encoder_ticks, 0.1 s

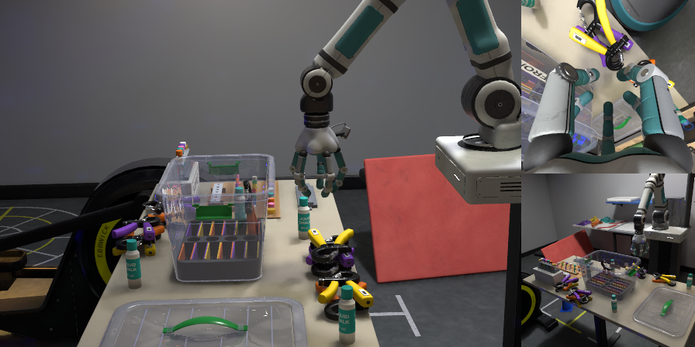R joints -1 12 128 0 41 -77, 463 9 212, 0 0 -100, 21 98 0, 52, tips 0 -34 147, 33 -10 146, 20 28 147, -20 27 147, -32 -11 147. Torso joints 691. Base. Camera 569 1751 718, 2 -97 -26, -100 -1 -3
2036,2182,3501,2052,2509,1170,52,0,-34,147,33,-10,146,20,28,147,-20,27,147,-32,-11,147,691,0,0,2048

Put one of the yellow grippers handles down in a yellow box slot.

2018,2185,3526,2057,2481,1140,52,0,-35,147,32,-11,147,20,27,147,-20,28,146,-33,-11,146,691,0,0,2048
